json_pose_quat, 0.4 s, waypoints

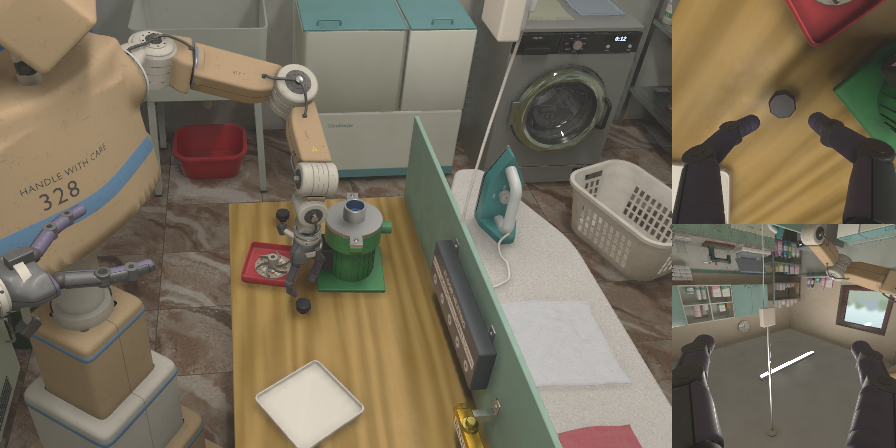R 363 -212 619, 23 97 -7, -97 24 4, 126, tips 0 -74 146, 0 74 147. L 359 327 86, -4 1 -100, 19 98 0, 46, tips 0 31 146, 0 -31 147. Base. Camera 926 -703 1226, -34 70 -63, 88 47 5
{"right": {"position": [0.363, -0.212, 0.619], "rotation": [0.527, -0.441, 0.584, 0.432], "gripper": 0.126, "thumb": [0.000, -0.074, 0.146], "index": [0.000, 0.074, 0.147]}, "left": {"position": [0.359, 0.327, 0.086], "rotation": [0.023, -0.095, -0.995, -0.003], "gripper": 0.046, "thumb": [0.000, 0.031, 0.146], "index": [0.000, -0.031, 0.147]}, "base": [0.000, 0.000, 0.000]}

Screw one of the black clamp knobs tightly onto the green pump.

{"right": {"position": [0.364, -0.212, 0.619]}, "left": {"position": [0.361, 0.324, 0.028], "rotation": [0.001, -0.045, -0.999, 0.000]}}
